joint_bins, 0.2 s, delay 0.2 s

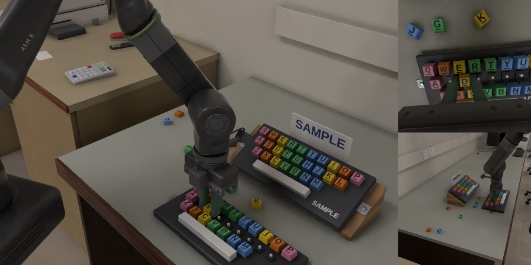R joints 55 50 95 0 35 -28, 273 -418 37, 0 0 -100, -45 -89 0, 24. Torso joints 452. Base. Camera -381 -640 654, 79 30 -53, 35 -94 0

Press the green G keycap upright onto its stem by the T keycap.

127 122 126 128 137 128 70 128 128 128 128
